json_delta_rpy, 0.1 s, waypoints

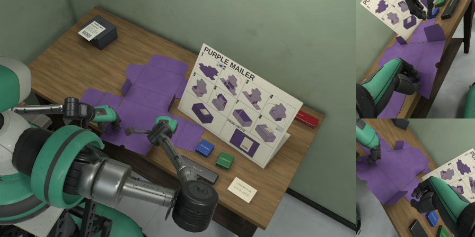R 377 -258 891, 0 -1 -100, 94 33 0, 6, tips 16 38 123, 21 58 125, 4 61 125, -12 61 122, -28 63 109. L 360 -44 824, 1 -1 -100, -76 66 -2, 10, tips 15 -34 125, 21 -57 125, 4 -60 125, -12 -60 122, -27 -62 109. Base. Camera -241 -602 2103, 50 22 -84, 41 -91 0

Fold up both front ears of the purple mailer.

{"right": {"position": {"x": -15.0, "y": -7.6, "z": -18.1}, "rotation": {"roll": 0.0, "pitch": 0.0, "yaw": -9.3}, "grip": 0.04, "thumb": {"thumb_x": -0.7, "thumb_y": -0.1, "thumb_z": 0.8}, "index": {"index_x": 0.0, "index_y": -0.1, "index_z": 0.0}, "middle": {"middle_x": 0.0, "middle_y": -1.2, "middle_z": 0.6}, "ring": {"ring_x": 0.0, "ring_y": 0.6, "ring_z": 0.0}, "little": {"little_x": 0.0, "little_y": -1.2, "little_z": 0.0}}, "left": {"position": {"x": -0.9, "y": -0.6, "z": -5.9}, "rotation": {"roll": 0.5, "pitch": 0.3, "yaw": 0.6}, "grip": 0.19, "thumb": {"thumb_x": -0.1, "thumb_y": -0.1, "thumb_z": 0.0}, "index": {"index_x": 1.3, "index_y": -17.3, "index_z": 3.1}, "middle": {"middle_x": -0.1, "middle_y": -2.0, "middle_z": 0.1}, "ring": {"ring_x": 0.0, "ring_y": -1.1, "ring_z": 0.0}, "little": {"little_x": 0.0, "little_y": -0.4, "little_z": 0.0}}, "base": {"forward": 0.2, "left": 0.6, "turn_left": 0.0}}
